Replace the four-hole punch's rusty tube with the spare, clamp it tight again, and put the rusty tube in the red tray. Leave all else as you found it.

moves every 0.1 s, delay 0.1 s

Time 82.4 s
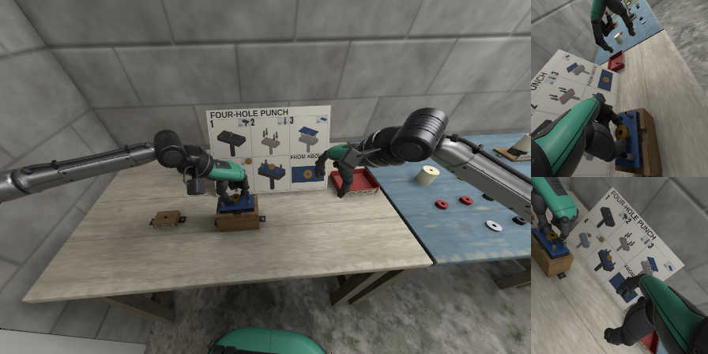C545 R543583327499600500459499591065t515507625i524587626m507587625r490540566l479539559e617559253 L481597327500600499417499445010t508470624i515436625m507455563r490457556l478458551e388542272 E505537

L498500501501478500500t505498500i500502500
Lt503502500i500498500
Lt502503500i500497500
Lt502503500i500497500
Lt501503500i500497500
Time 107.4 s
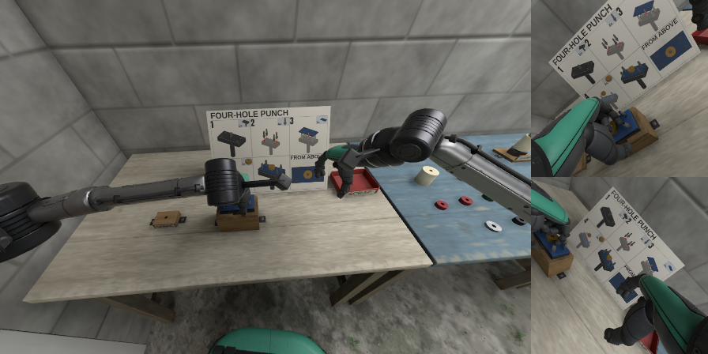C544 R543583327499600500460500591065t515507625i524587626m507587625r490540566l479539559e617559253 L487598322500600500507500400022t515479624i516428625m507457574r490460566l478461559e403556284 E505537

hold
L499499522e502495504
L497499542i500499500e504494506
L493500532e500495502
L489500509
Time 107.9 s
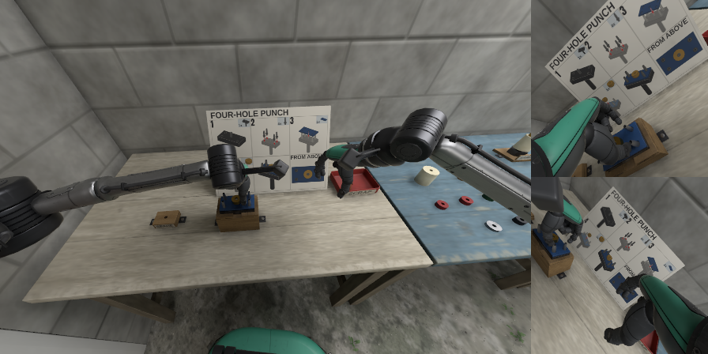C545 R543583327499600500460500591065t515507625i524587626m507587625r490540566l479539559e617559253 L486598333500600500507500400022t515479624i515427625m507457574r490460566l478461559e404554285 E505537

L485499494
L482499492
L479500498t493500500
L478501500
L481501481t482501500
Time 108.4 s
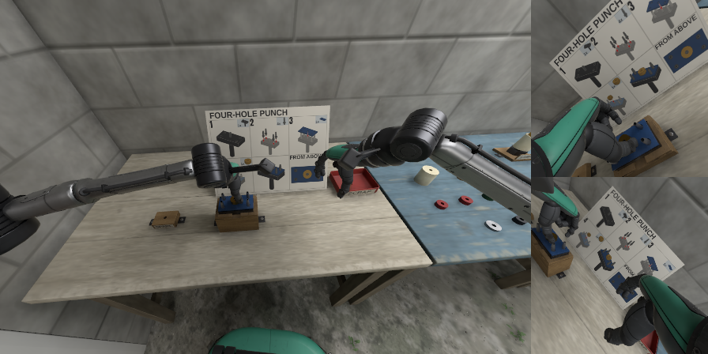C545 R543583327499600500460500591065t515507625i524587626m507587625r490540566l479539559e616559253 L479597332501600500507500400022t531479624i515427625m507457574r490460566l478461559e398553281 E505537

L487502461t476500500
L498500470t482497499
L509500490t499499500
L516500504t505500500
L520500507
